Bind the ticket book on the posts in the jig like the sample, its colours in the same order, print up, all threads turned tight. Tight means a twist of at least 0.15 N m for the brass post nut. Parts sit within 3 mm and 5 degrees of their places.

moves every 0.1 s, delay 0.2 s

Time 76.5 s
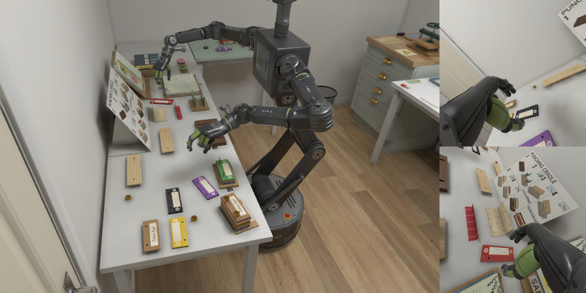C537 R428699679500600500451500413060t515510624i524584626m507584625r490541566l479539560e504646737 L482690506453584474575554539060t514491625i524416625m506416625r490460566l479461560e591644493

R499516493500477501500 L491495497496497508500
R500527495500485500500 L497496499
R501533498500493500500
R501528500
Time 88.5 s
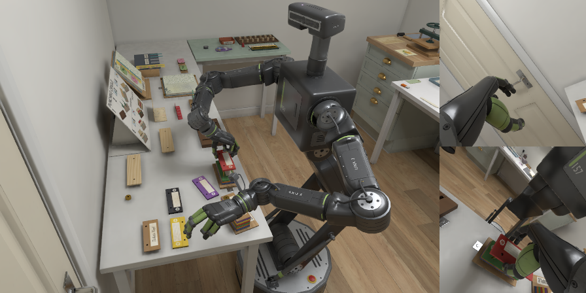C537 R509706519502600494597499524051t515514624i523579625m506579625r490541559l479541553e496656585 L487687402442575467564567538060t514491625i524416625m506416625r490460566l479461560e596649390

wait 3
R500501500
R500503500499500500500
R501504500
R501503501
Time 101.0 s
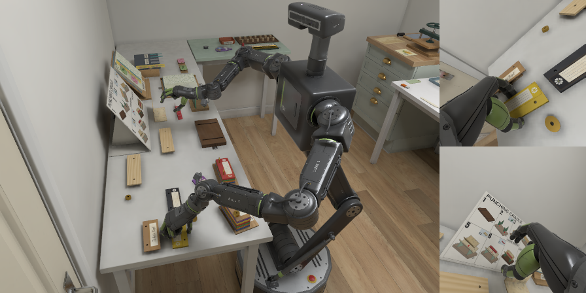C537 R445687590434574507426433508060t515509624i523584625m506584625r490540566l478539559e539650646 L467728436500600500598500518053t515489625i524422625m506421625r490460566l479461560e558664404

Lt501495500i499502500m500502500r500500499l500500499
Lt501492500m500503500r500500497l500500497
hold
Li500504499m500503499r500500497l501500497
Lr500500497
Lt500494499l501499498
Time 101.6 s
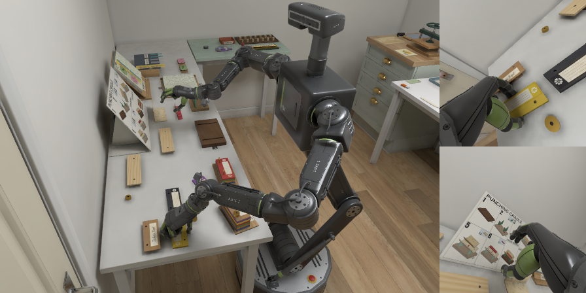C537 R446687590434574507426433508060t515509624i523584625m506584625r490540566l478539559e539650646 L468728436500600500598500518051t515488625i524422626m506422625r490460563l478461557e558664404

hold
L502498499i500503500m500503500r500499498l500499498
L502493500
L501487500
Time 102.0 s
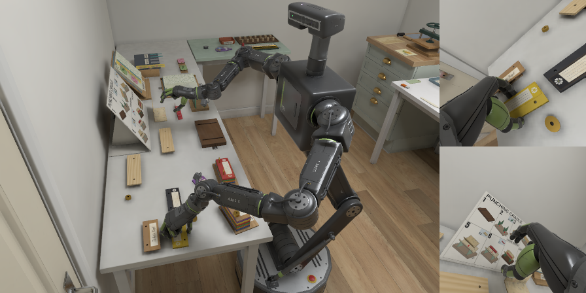C537 R445687590434574507426433508060t515509624i523584625m506584625r490540566l478539559e539650646 L468728436500600500598500518051t515488624i524422625m506422625r490460561l479460555e558664404

L501480500
L502470499
L502460501500501500500
L504455505500505500500e500481494
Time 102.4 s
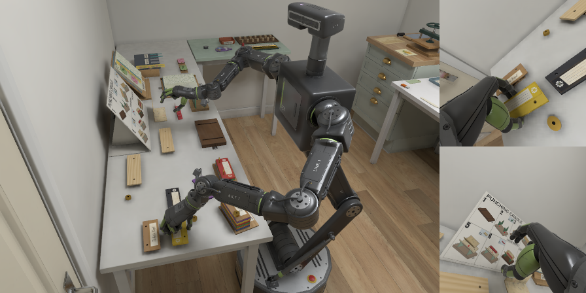C537 R445687589434574507426433508060t515509624i523584625m506584625r490540566l478539559e539650646 L468722436501600500598500518051t515488624i524422625m506422625r490459559l479459554e558663403

L507456510501511500500e502479493
L511469517500518499500
L515483523500524499500
L516493526501528500500
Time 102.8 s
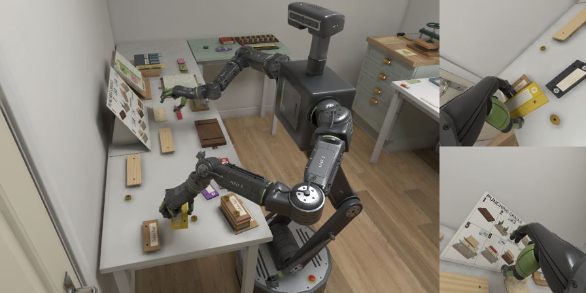C537 R445687590434574507426433508060t515509624i523584625m506584625r490540566l478539559e539650646 L469704439500600500600500507051t515488624i524422625m506422625r490459559l479459553e559655400

L516497526501528500500
L516500526501528500500
L516500526500528500500
L517500526500528500500
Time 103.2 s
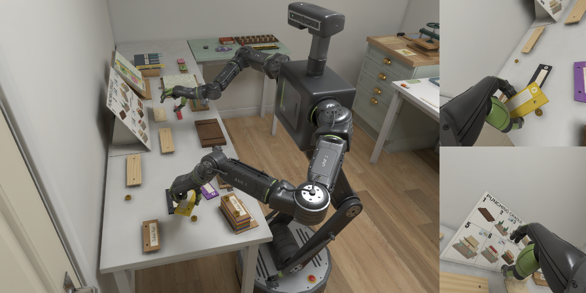C537 R445687589434574507426433508060t515509624i523584625m506584625r490540566l478539559e539650646 L476702450501600500594499467051t515488624i524422625m506422625r490459559l479459553e562653399

L517499526501528499500
L517499527501528499500e491499504
Re498496500 L516499526500528500500
L516499526500528500500
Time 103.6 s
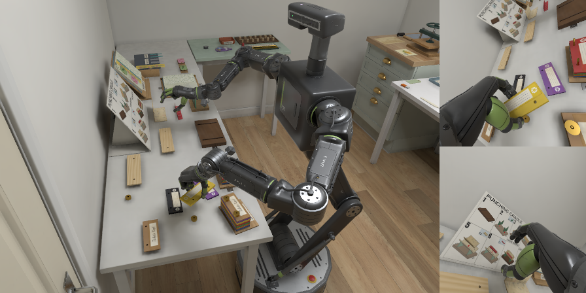C537 R445687590434574507426433508060t515509624i523584625m506584625r490540566l478539559e539650646 L483702461501600500573499431051t515488624i524422625m506422625r490459559l479459553e561654399

L516499526501528500500
L516500526501527500500
L516499525500527500500
L516499525500528500500
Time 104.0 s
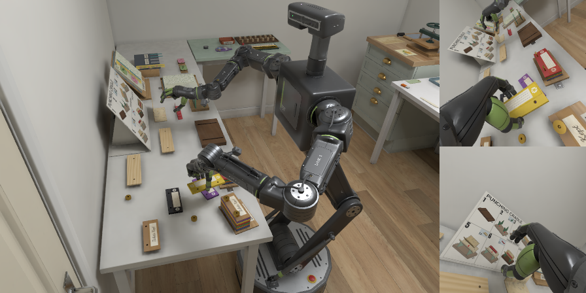C537 R445687590434574507426433508060t515509624i523584625m506584625r490540566l478539559e538649646 L490702473501600500539500408051t515488624i524422625m506422625r490459559l479459553e556654402

L516499525501528500500
L516499526501528500500
L516499526500527500500
L516499525500527500500e477500521
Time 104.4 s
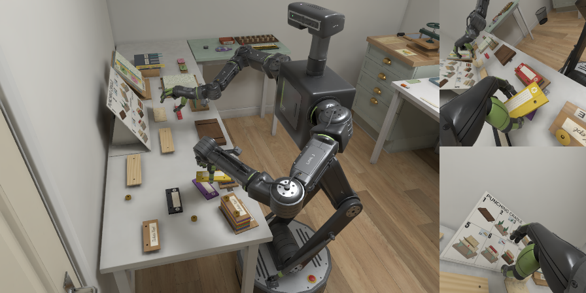C537 R445687590434574507426433508060t515509624i523584625m506584625r490540566l478539559e538649646 L496702484501600500499500400051t515488624i524422625m506422625r490459559l479459553e548657408

L516499524500527500500
L517499525500528500500
L516499526500527499500
L516499526500527499500
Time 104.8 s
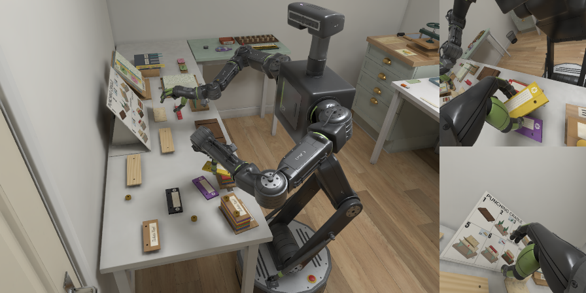C537 R445687590434574507426433508060t515509624i523584625m506584625r490540566l478539559e538649646 L503702495500600500458500409051t515488624i524422625m506422625r490459559l479459553e539658417

L516499525501527500500
L516499525501527500500
L516499525500527500500e481498535
L516499525500528500500e482495536
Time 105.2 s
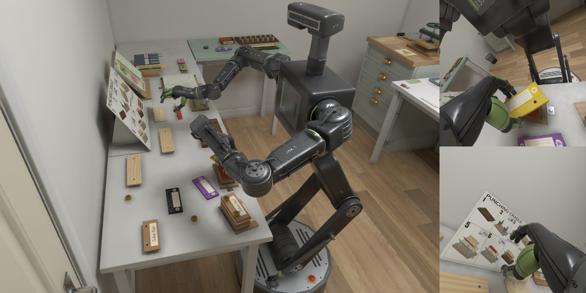C537 R445687590434574507426433508060t515509624i523584625m506584625r490540566l478539559e538649646 L511702508501600500422501437051t515488624i524422625m506422625r490459559l479459553e529659433

L515499524500526500500
L513500520500522500500
L510499515500516500500
L506499507500509500500
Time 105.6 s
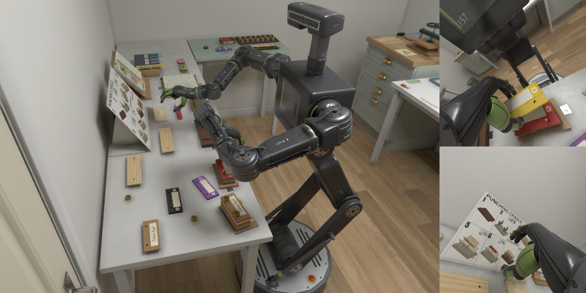C537 R445687590434574507426433508060t515509624i523584625m506584625r490540566l478539559e538649646 L517702518501600500405501468051t515488624i524422625m506422625r490459559l479459553e523658445

hold
L502499499
hold
hold
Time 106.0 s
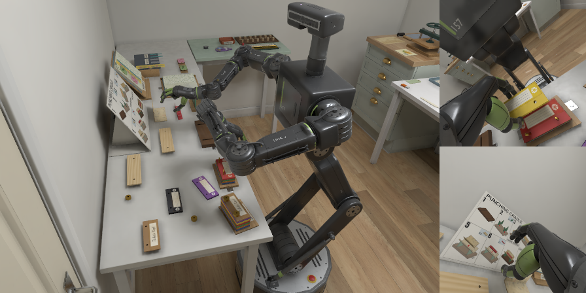C537 R445687590434574507426433508060t515509624i523584625m506584625r490540566l478539559e538649646 L518702521501600500402501479051t515488624i524422625m506422625r490459559l479459553e521658451

hold
L495500495501499500500
L488501490502499500500
L483503486502499500500
L482505485502499500500
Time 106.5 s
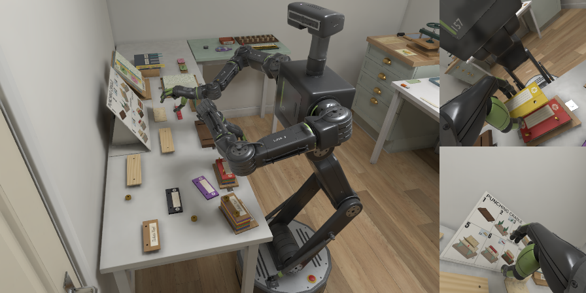C537 R445687590434574507426433508060t515509624i523584625m506584625r490540566l478539559e538649646 L518702520501600500402501479051t515488624i524422625m506422625r490459559l479459553e522658451

L488507490502499500500
L496509496
L500508499
L501505500
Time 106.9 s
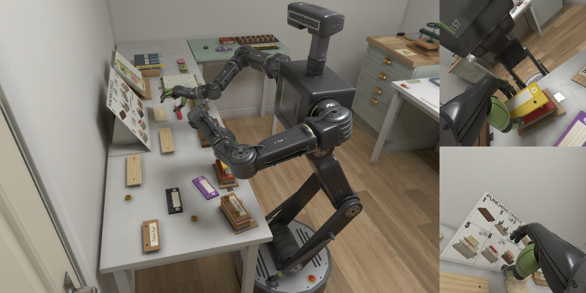C537 R445687590434574507426433508060t515509624i523584625m506584625r490540566l478539559e538649646 L510705515501600503403502477051t515488624i524422625m506422625r490459559l479459553e522659449

hold
L501500499
hold
hold
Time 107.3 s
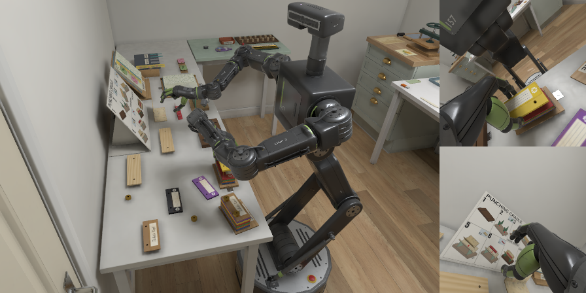C537 R445687590434574507426433508060t515509624i523584625m506584625r490540566l478539559e538649646 L510708515501600503403502477051t515488624i524422625m506422625r490459559l479459553e523660449

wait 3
L502501499
L502503499500501500500
L501504499
L501503499
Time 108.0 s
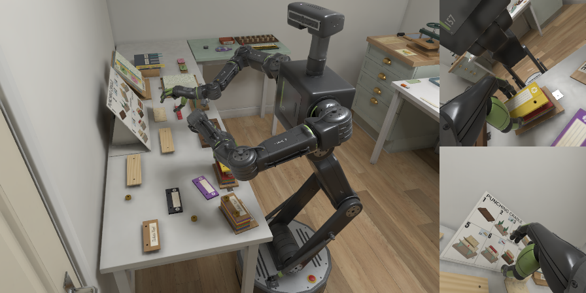C537 R445687590434574507426433508060t515509624i523584625m506584625r490540566l478539559e538649646 L510708515501600503403502477051t515488624i524422625m506422625r490459559l479459553e523661449

L502503499
L502502499
L501503499e499498501
L501503499
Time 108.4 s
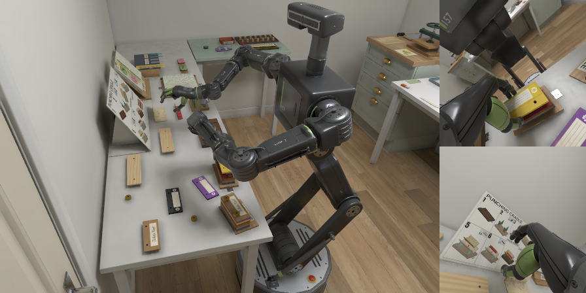C537 R445687590434574507426433508060t515509624i523584625m506584625r490540566l478539559e538649646 L510710515501600503402502478051t515488624i524422625m506422625r490459559l479459553e523661449

hold
L501500500
hold
hold
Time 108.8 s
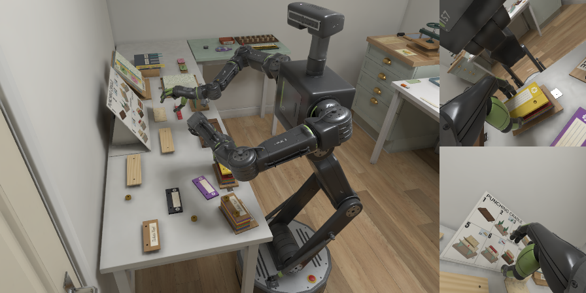C537 R445687590434574507426433508060t515509624i523584625m506584625r490540566l478539559e538649646 L510711515501600503402502478051t515488624i524422625m506422625r490459559l479459553e523661449

hold
L503502500499500504500
L504505500498500507500
L503505500498499505500
L501504500
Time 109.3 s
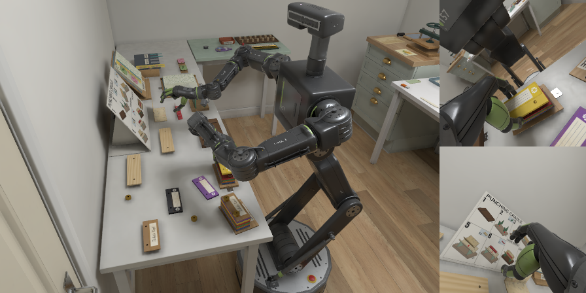C537 R445687590434574507426433508060t515509624i523584625m506584625r490540566l478539559e538649646 L510712515499600503402500478051t515488624i524422625m506422625r490459559l479459553e523661449

L501502499
L502501498
L502500497
L501500498501500499500
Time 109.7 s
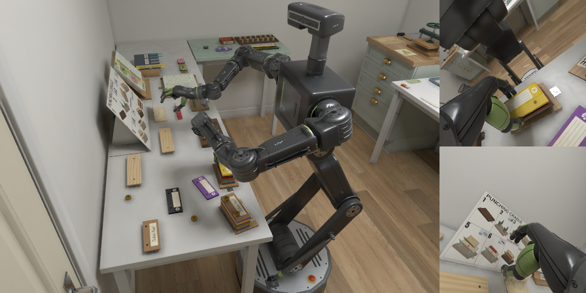C537 R445687590434574507426433508060t515509624i523584625m506584625r490540566l478539559e538649646 L511714516495600501403495477051t515488624i524423625m506422625r490459559l479459553e523662448

L500499499502500496500
L499500500502500494500
L499503500
L500507499500501499500
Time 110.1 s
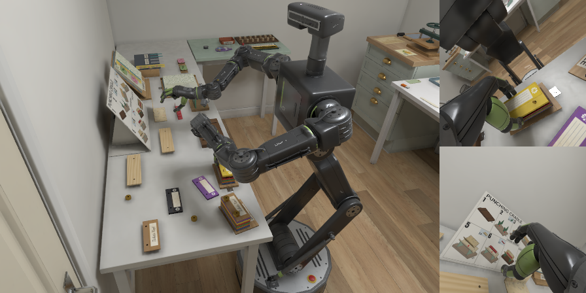C537 R445687590434574507426433508060t515509624i523584625m506584625r490540566l478539559e538649646 L511715515497600502403498477051t514488624i524423625m506422625r490459559l479459553e524662448

L502507499
L502504500500500500500t500496500i500502500m500503499
Lt500498500i500501500m500501500
Lt500501500i500499500m500499500
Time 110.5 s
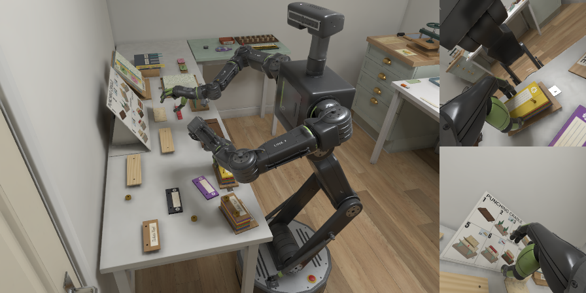C537 R445687590434574507426433508060t515509624i523584625m506584625r490540566l478539559e538649646 L510717515501600503402502478051t515488624i524422625m506422625r490459559l479459553e524664450

L501500499t500503500i500497500m500496500
Lt500504500i500495500m500495500
hold
Lt500501500i500496500m500497500r500500502l500501502
Lt500499500r500500504l500501504
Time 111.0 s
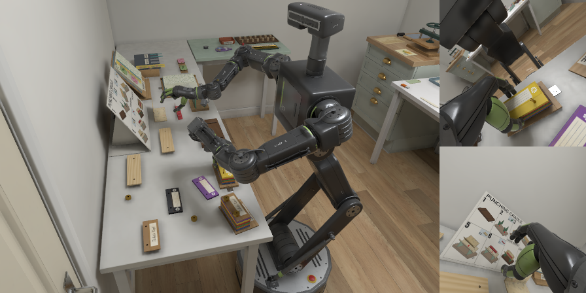C537 R445687590434574507426433508060t515509624i523584625m506584625r490540566l478539559e538649646 L510718515501600503403502478057t515491624i524419625m506419625r490459559l479459553e524664450

Ll500501504
Lr499500503l500501504
Ll500500502
Lr500500502
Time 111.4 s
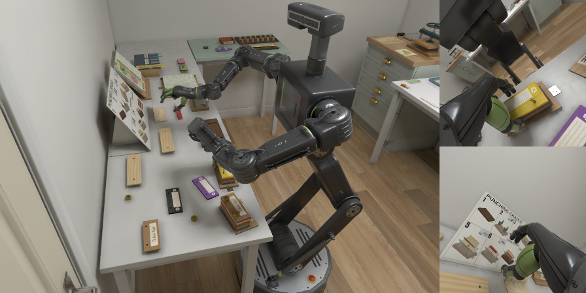C537 R445687590434574507426433508060t515509624i523584625m506584625r490540566l478539559e538649646 L510718515501600503403502478061t515491624i524416625m506416625r491459563l479460557e524664450

hold
L501497500l501500501
L501489499r500501501
L501478499
L501467497500498500500
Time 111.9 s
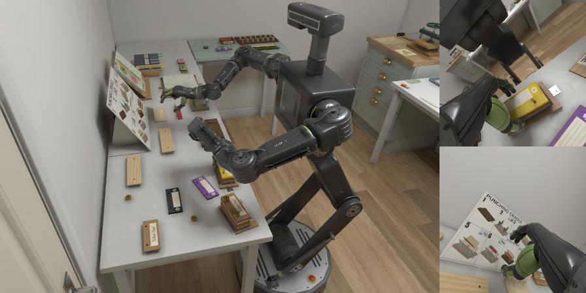C537 R445687590434574507426433508060t515509624i523584625m506584625r490540566l478539559e538649646 L510717515501600503403502478060t515491624i524416625m506416625r490459565l479461560e524664450

L501462493500494500500e497480489
L499471482500486500500
L497484473500478500500
L496492468500474500500
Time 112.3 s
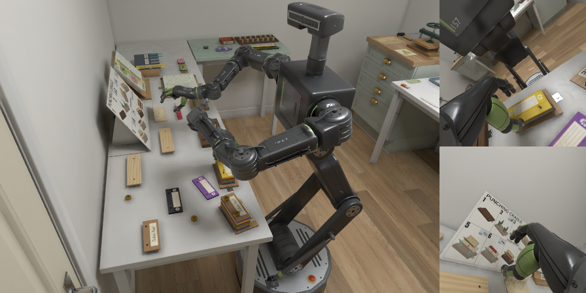C537 R445687590434574507426433508060t515509624i523584625m506584625r490540566l478539559e538649646 L510703513501600503404501471060t515491624i524416625m506416625r490460566l479461560e523658447

L495495468500473500500
L496496470500473500500
L496495471500473500500
L496495470500474501500
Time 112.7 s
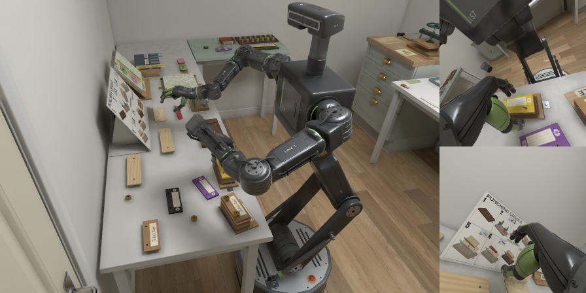C537 R445687589434574507426433508060t515509624i523584625m506584625r490540566l478539559e538649646 L507700498500600503426502433060t515491624i524416625m506416625r490460566l479461560e532658426

L495496469500474501500e528495467
L496496469500473500500e528493470
L496495469500473500500
L496495469500474500500
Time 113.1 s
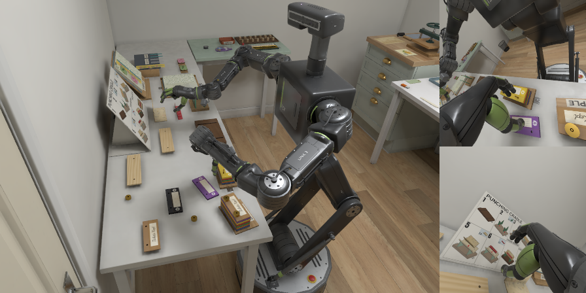C537 R445687590434574507426433508060t515509624i523584625m506584625r490540566l478539559e538649646 L504698487498600503453501412060t515491624i524416625m506416625r490460566l479461560e541657415

L496495470500474500500
L495495470500473500500
R502499498500499499500 L495495470500473501500
R506500489500497496500 L496496470500474501500
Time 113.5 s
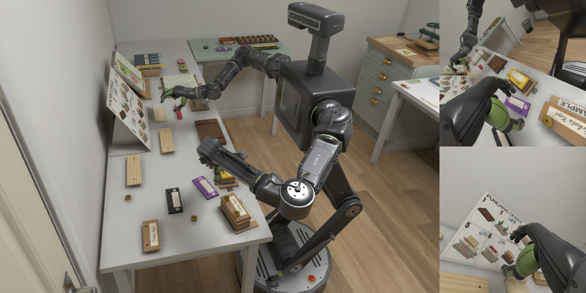C537 R445687590434574507426433508060t515509624i523584625m506584625r490540566l478539559e538649646 L501696472498600502497502400060t515491624i524416625m506416625r490460566l479461560e557654401

R511501477500496493500 L495496469501474501500
R517503464500493490500 L495495470502474501500
R521505455501491486500 L495495469504473502500e531491488
R523506453501490485500 L496496470505474503500e532490489
